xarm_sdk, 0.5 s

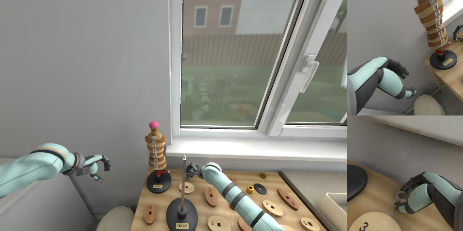R 627 -47 18, 0 51 -86, 100 0 0, 30, tips 13 19 104, 18 60 105, 3 61 105. L 461 300 224, 0 -21 -98, -100 -1 0, 34, tips 13 -16 104, 18 -63 105, 4 -63 105. Base. Head 3 18. Camera 163 6 629, 90 5 -43, 5 -100 -1
right.set_servo_cartesian([627.4, -46.7, 18.0, -179.9, -31.0, 89.9])
right.set_gripper_position(312)
right.move_thumb(12.8, 18.6, 104.2)
right.move_index(17.7, 60.5, 105.5)
right.move_middle(3.2, 61.0, 104.9)
left.set_servo_cartesian([461.0, 300.2, 223.8, 179.8, -12.0, -89.5])
left.set_gripper_position(355)
left.move_thumb(12.7, -16.3, 104.5)
left.move_index(17.8, -62.6, 105.2)
left.move_middle(3.7, -62.6, 105.3)
base.move(0.0, 0.0, 0.0)
head.move(3.0, 17.7)

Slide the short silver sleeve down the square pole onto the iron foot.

right.set_servo_cartesian([627.4, -46.7, 18.1, -179.9, -31.0, 90.0])
right.set_gripper_position(237)
right.move_thumb(12.9, 20.2, 104.4)
right.move_index(17.7, 57.7, 105.2)
right.move_middle(3.3, 53.5, 104.9)
left.set_servo_cartesian([460.8, 300.1, 223.9, 179.8, -11.9, -89.5])
left.set_gripper_position(358)
left.move_thumb(12.8, -16.1, 104.5)
left.move_index(17.8, -61.9, 105.2)
base.move(0.0, 0.2, 0.0)
head.move(3.0, 17.6)
